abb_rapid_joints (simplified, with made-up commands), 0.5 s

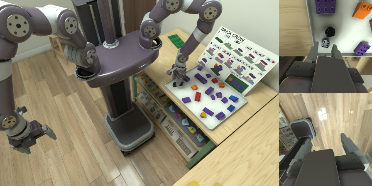R joints 60 13 38 96 0 34 -60, 239 -499 236, 0 0 -100, 0 -100 0, 94. L joints 44 34 53 113 0 -20 35, 195 319 54, -1 0 -100, 98 -19 -1, 44. Torso joints 794. Base. Camera 654 -273 866, -51 32 -80, 55 83 -2
T_ROB_R: MoveAbsJ [60.1,12.6,38.2,95.7,-0.1,33.6,-60.1], v10, fine, tool0;
T_ROB_R: g_MoveTo 94.0;
T_ROB_L: MoveAbsJ [43.8,33.9,52.9,113.3,0.4,-19.9,35.2], v10, fine, tool0;
T_ROB_L: g_MoveTo 43.8;
Set_torso [794.4];
Set_base [0.0,0.0,0.0];

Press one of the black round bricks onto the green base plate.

T_ROB_L: MoveAbsJ [43.9,39.1,54.7,108.5,-0.1,-22.5,37.4], v60, fine, tool0;
